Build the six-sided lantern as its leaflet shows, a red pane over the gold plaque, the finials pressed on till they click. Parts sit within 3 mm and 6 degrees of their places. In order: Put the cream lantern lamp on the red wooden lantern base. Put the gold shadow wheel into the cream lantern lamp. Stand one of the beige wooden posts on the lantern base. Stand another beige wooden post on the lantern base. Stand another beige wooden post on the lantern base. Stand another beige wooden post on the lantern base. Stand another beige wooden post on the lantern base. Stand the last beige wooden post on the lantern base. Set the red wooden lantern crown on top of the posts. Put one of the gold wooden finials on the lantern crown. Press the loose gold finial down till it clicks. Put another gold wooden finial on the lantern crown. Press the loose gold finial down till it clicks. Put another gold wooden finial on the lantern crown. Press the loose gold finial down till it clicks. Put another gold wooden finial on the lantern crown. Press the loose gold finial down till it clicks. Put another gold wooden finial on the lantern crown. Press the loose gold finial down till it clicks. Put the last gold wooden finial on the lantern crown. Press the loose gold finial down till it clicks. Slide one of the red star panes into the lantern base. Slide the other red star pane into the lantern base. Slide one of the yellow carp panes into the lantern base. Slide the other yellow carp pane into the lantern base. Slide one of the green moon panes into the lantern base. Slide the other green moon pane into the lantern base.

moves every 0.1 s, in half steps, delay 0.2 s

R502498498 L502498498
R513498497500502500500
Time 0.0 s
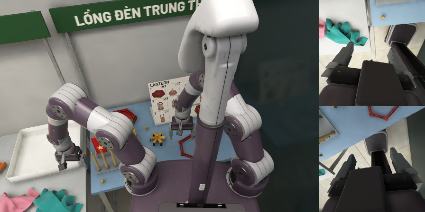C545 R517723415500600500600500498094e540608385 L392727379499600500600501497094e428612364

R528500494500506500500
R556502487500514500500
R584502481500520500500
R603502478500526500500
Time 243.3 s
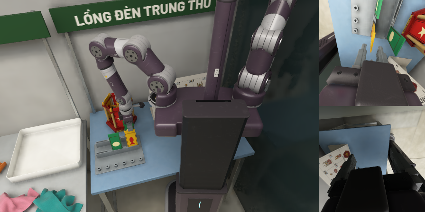C545 R621698476499600500536500407094e608574457 L446741448500600500476500597030e432615453

hold
hold
hold
hold
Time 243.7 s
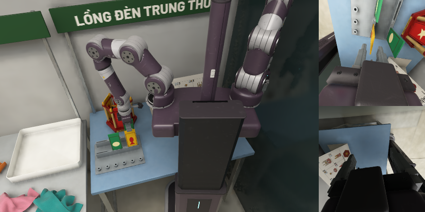C545 R619698476500600500536500407094e608575457 L444741448500600500476500597030e432615453

hold
hold
L498508500
L496518501
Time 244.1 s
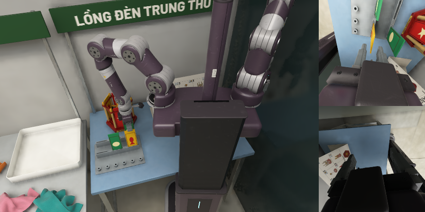C545 R619698476500600500536500407094e608575457 L445741448500600500476500597030e432615453

L495530503
L498536502500498500500
L498530500
L500518500
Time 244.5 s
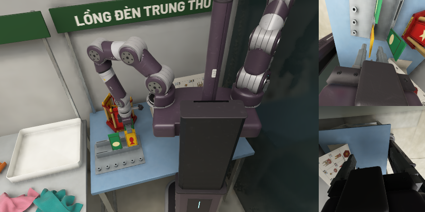C545 R619698476500600500536500407094e608575457 L444746448500600500476500597030e431620453

hold
L502500498
L502500498500500500470
hold
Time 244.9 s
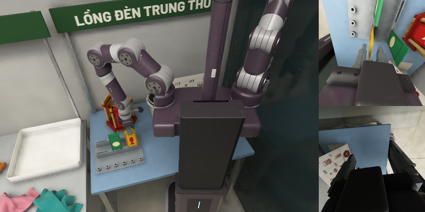C545 R619698476500600500536500407094e608575457 L444750449500600500475500597030e430625454

L500498500
hold
hold
hold
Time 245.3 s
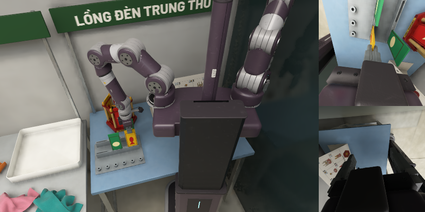C545 R619698476500600500536500407094e608575457 L444750449501600500475500597003e430625454

L500482498
L500462498
L500436500
L500412500
L500398502500504502500
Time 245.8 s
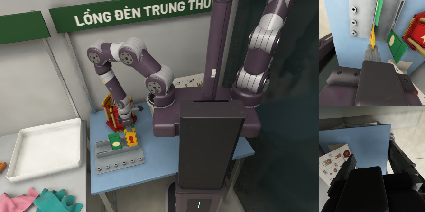C545 R619698476500600500536500407094e608575457 L444744448501600500475500597003e432616453

L501394504500506500500
L498394508500510498500
L493396513500518498500
L487400524500532498500
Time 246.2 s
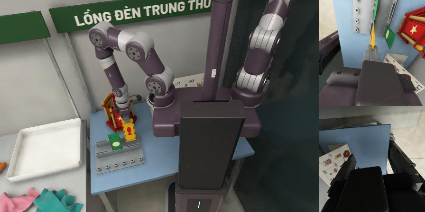C545 R619698476500600500536500407094e608575457 L443722449500600500478500598003e445592449

L480408537500546498500
L475430554500562498500
L468452567500576500500
L466470575500582498500
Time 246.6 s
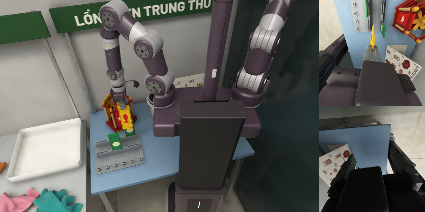C545 R619698476500600500536500407094e608575457 L440701456500600500506500600003e460577447

L469478579500584498500
L479486581502584500500
L489490583502584500500
L495496585502584498500
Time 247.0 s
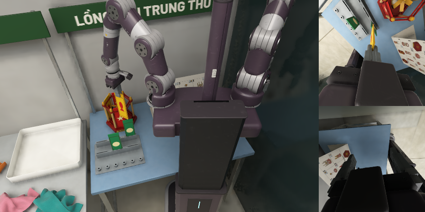C545 R619698476500600500536500407094e608575457 L433695472500600499562501578003e461577454

L501502584502586498500
L507508583502584498500
L512512580502582498500
L512514568502572500500
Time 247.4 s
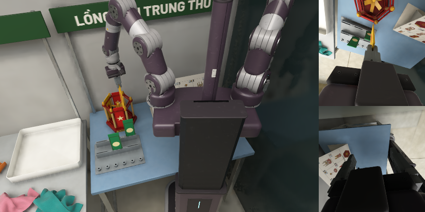C545 R619698476500600500536500407094e608575457 L433695491500600499596500526003e461581464

L511514553502558500500
L507512534502540498500
L505510517502524498500
L501504506502512500500
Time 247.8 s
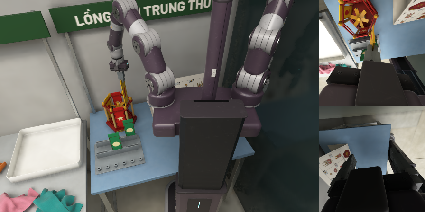C545 R619698476500600500536500407094e608575457 L435698505500600499598499478003e461586472

hold
hold
hold
L502502498
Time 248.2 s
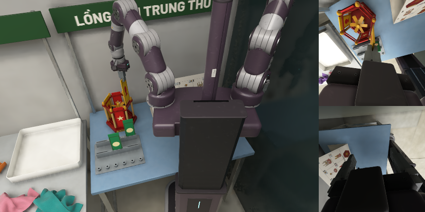C545 R619698476500600500536500407094e608575457 L435699506500600500596500470003e461586473

L500506498
L500506498
L500506498
L500508498
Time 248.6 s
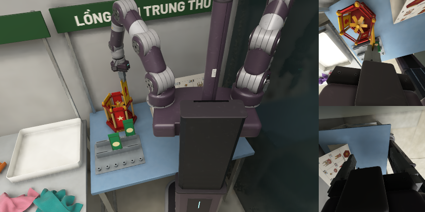C545 R619698476500600500536500407094e608575457 L435700506500600500596500471003e461587473

L500510498
L500508500500498500500
L500508500
L500508498
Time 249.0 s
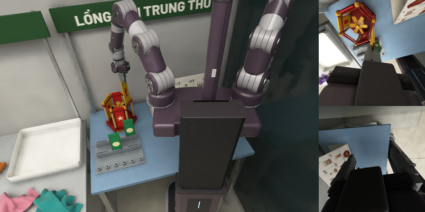C545 R619698476500600500536500407094e608575457 L435702506500600499596499471003e460588474

L500508498
L500508498
L501508496
L501506496
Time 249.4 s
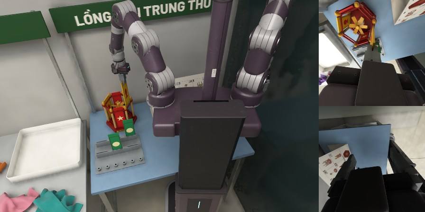C545 R619698476500600500536500407094e608575457 L435705507500600499596499471003e459590475

hold
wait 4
L503496496
hold
hold
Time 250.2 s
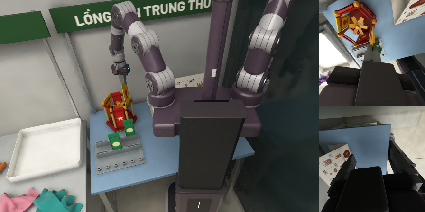C545 R619698476500600500536500407094e608575457 L435706507500600499596499471003e459591476

hold
L500514498
L500532498
L500558498
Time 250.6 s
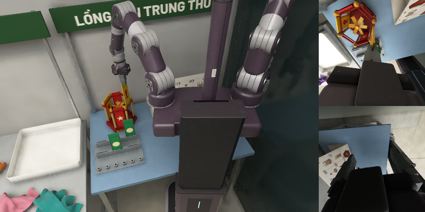C545 R619698476500600500536500407094e608575457 L435707507500600499596499471003e459591476

L500580498
L501594496
L500594498
L500584498
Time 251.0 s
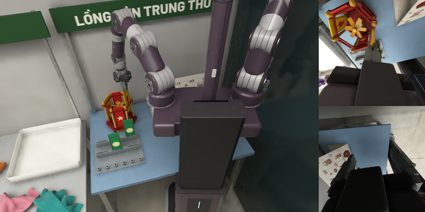C545 R619698476500600500536500407094e608575457 L435723507501600499596499471003e454603482

L501568496
L503548496
L502528498
L500510498
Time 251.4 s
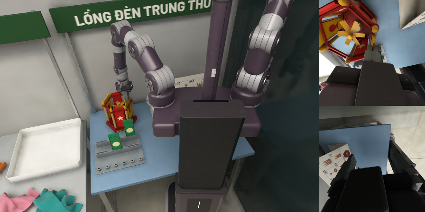C545 R619698476500600500536500407094e608575457 L435739507501600499596499471003e450616487

hold
hold
hold
L500502500
L500506500
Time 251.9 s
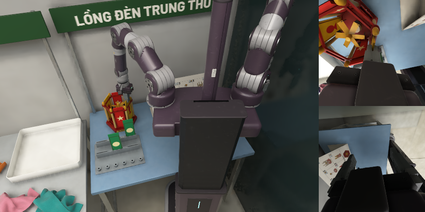C545 R619698476500600500536500407094e608575457 L435741506500600499596499471003e450618487

L500508500
L500508498
L502508498
L502510498502500500500
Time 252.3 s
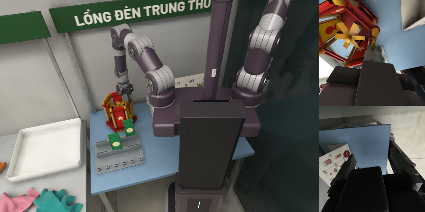C545 R619698476500600500536500407094e608575457 L435743507500600499596499471003e450620488

L500510498
L500498498500500500500
hold
hold
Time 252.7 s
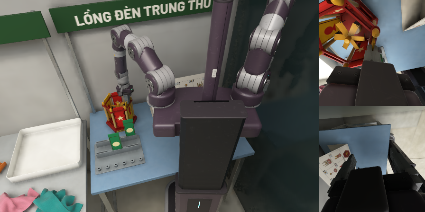C545 R620698476500600500536500407094e608575457 L435743507500600500596500471003e450621488

hold
hold
hold
hold
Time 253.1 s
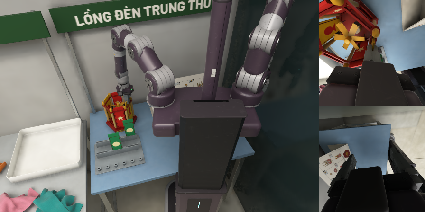C545 R619698476500600500536500407094e608575457 L435744507501600499596499471003e450621488

hold
L500502498
L500506498
L500508498502500500500
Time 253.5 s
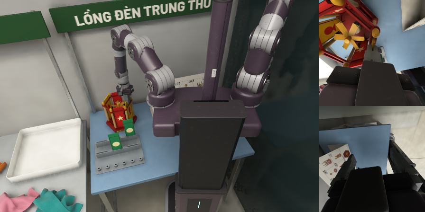C545 R619698476500600500536500407094e608575457 L435744507500600499596499471003e450621488

L502508500
L502508500
L502508500
hold
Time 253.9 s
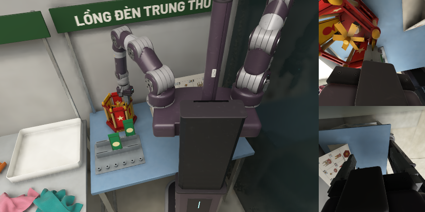C545 R619698476500600500536500407094e608575457 L435746507500600499596500471003e449623489

L500498498500500500500
L500498498502500500500
hold
hold
hold
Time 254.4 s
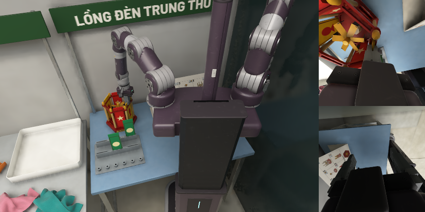C545 R619698476500600500536500407094e608575457 L435746507500600499596500471003e449623489

hold
L502498500502500500519
hold
hold
hold
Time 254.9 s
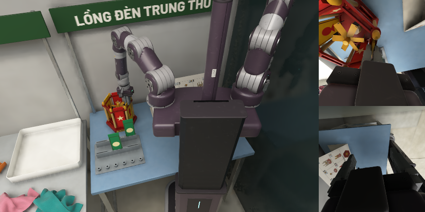C545 R619698476500600500536500407094e608575457 L435746507500600500596500471022e449623489

hold
hold
L500484498
L501470496
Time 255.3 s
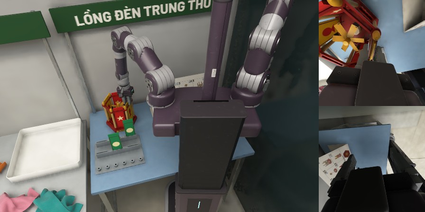C545 R619698476500600500536500407094e608575457 L435746507500600500596500471022e449623489

L499464494500496500500
L499466485500490500508
L493472464500470500500
L486480440500450500500
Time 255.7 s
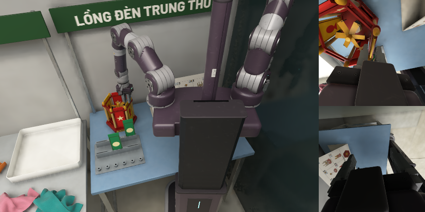C545 R619698476500600500536500407094e608575457 L435740506500600500597500475030e450617487

L480486420500432500500
L478490408498418500500
L479496404498412500500
L479500402498412500500
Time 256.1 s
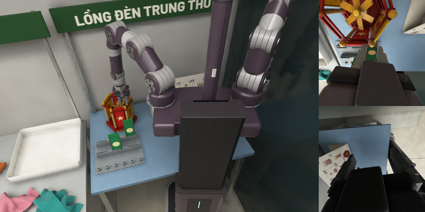C545 R619698476500600500536500407094e608575457 L431737492500600500599500515030e446613480

L479504402500410500500
L483510403500406500500
L483510403498406500500
L484512401498406502500
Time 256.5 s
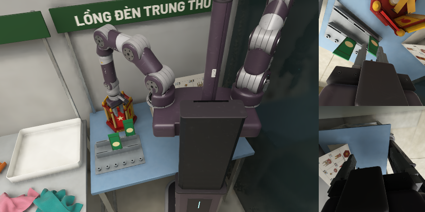C545 R619698476500600500536500407094e608575457 L426738469500600500560500580030e436611463

L489514406500410502500
L491514416500420502500
L493514435500436500500
L497518454498454500500
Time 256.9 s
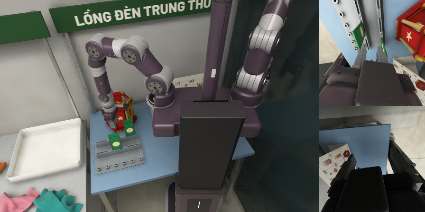C545 R619698476500600500536500407094e608575457 L422740449500600500498499600030e432614446

L499528475498474502500
L500538490
L502536498500498500500
L504524501500500500470
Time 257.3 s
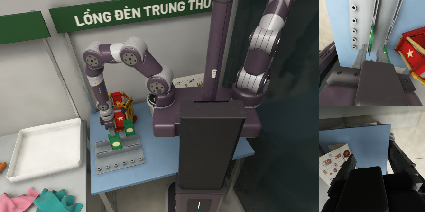C545 R619698476500600500536500407094e608575457 L421745442500600500476500597030e430617441

L502510500
hold
hold
hold
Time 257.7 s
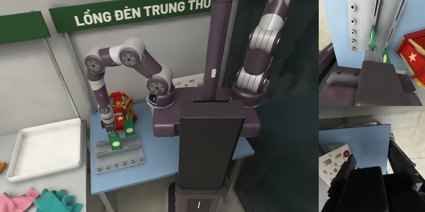C545 R619698476500600500536500407094e608575457 L421750442500600500475500597003e430623441

hold
hold
hold
L498500502
hold
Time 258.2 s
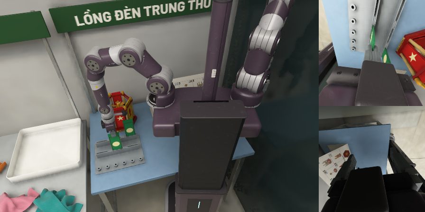C545 R619698476500600500536500407094e608575457 L421750442500600500475500597003e430623441

hold
L498484502
L498466502
L498448502
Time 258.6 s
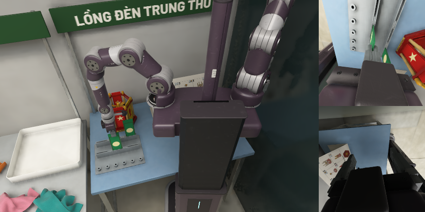C545 R619698476500600500536500407094e608575457 L421749442500600500475500597003e430622442

L495438503
L489440514502508500500
L481448525502516500500
L481460525500516500500
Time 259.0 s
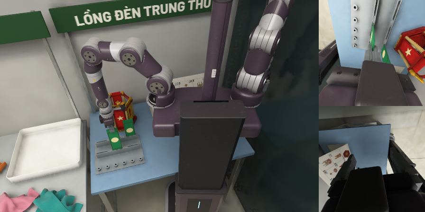C545 R619698476500600500536500407094e608575457 L420737444500600500478500598003e430611442

L481470525500516500500
L483476525500516500500
L487476524498516500500
L487474522498516500500
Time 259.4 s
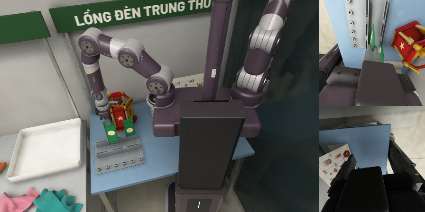C545 R619698476500600500536500407094e608575457 L417731449500600501489499599003e429605445

L481468531500520500500
L469456551502530500500
L458446567502538500500
L454444574500540500500
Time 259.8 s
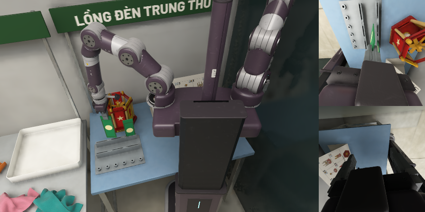C545 R619698476500600500536500407094e608575457 L412724455500600500503500600003e431601449

L455446579500542500500
L459448581502542500500
L470448586502542498500
L486448589502546500500
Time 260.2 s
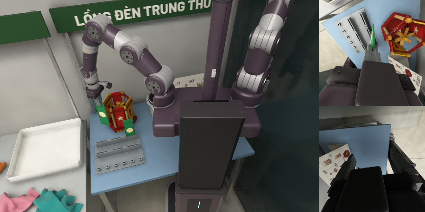C545 R619698476500600500536500407094e608575457 L401711475500600500538500593003e437596458

L501452584502544500500
L512460572500538500500
L517470557500530500500
L513480537502520500500
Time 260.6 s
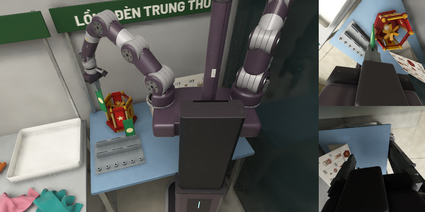C545 R619698476500600500536500407094e608575457 L400701493500600499565501576003e442595465

L509488518502512500500
L505494505
hold
hold
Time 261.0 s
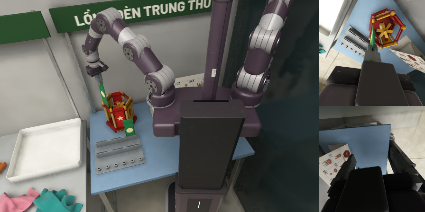C545 R619698476500600500536500407094e608575457 L402698499500600500573500569003e444594468

hold
hold
hold
L503498495
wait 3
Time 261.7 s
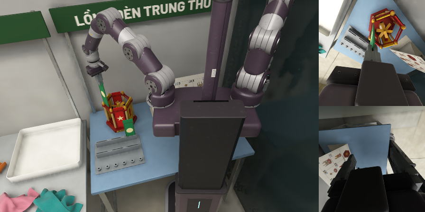C545 R619698476500600500536500407094e608575457 L403699498500600500573500569003e444594468

hold
L503502496
L503506496
L503506496
L501506494
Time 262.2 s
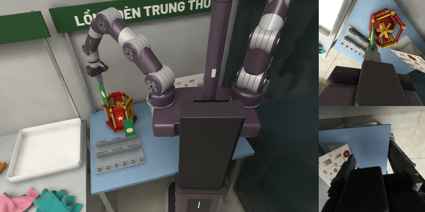C545 R619698476500600500536500407094e608575457 L403699498500600500573500569003e444594468

L501508494
L503508495
L503508496500502500500
L503508496
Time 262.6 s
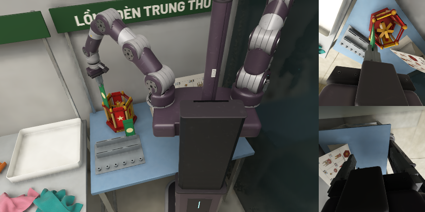C545 R619698476500600500536500407094e608575457 L403701498500600500573500569003e443595468

L503508496
L503506496
L502506498
L502506498
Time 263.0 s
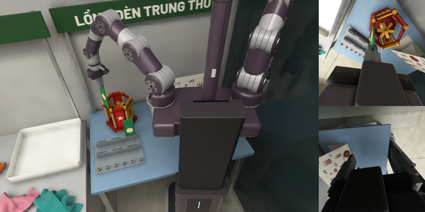C545 R619698476500600500536500407094e608575457 L403704497500600500573500568003e442596468

hold
hold
L500512498
L500530498
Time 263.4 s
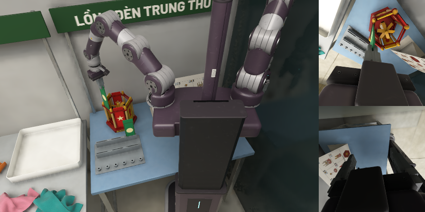C545 R619698476500600500536500407094e608575457 L403705497500600500573500568003e442597469

L500558498
L503580496
L502594498
L500596498
